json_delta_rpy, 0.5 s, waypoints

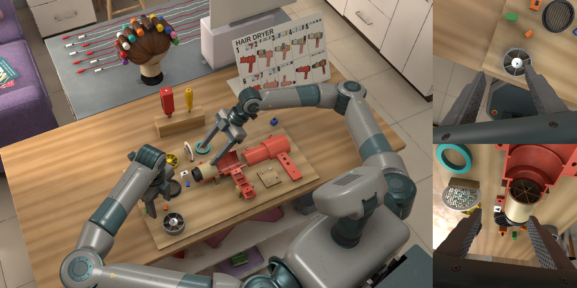R 643 -24 121, 11 60 -79, -98 18 0, 74. L 539 245 180, 0 0 -100, 35 -94 0, 63. Base. Camera -149 546 1502, 47 -36 -80, -61 -80 0

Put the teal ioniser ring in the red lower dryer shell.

{"right": {"position": {"x": 60.2, "y": -8.6, "z": -1.6}, "rotation": {"roll": -37.3, "pitch": 6.4, "yaw": -2.4}, "grip": 0.61}, "left": {"position": {"x": -0.2, "y": 0.4, "z": 0.1}, "rotation": {"roll": -0.1, "pitch": 0.0, "yaw": 0.0}}}
